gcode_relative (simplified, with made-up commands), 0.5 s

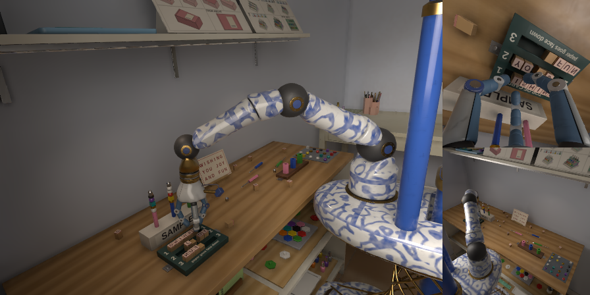R 453 463 57, 0 5 -100, 8 100 5, 29, tips 0 -21 146, 20 10 146, -21 11 146. Base. Camera -116 929 546, 64 -70 -32, -76 -65 -9

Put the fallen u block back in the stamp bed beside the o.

G91 G1 X-14.0 Y-9.7 Z5.7 A-1.0 B-0.1 C-24.2 S73.4
M100 (thumb) 0.0 -15.3 -0.1
M100 (index) 12.0 7.8 -0.2
M100 (middle) -12.1 7.9 -0.2
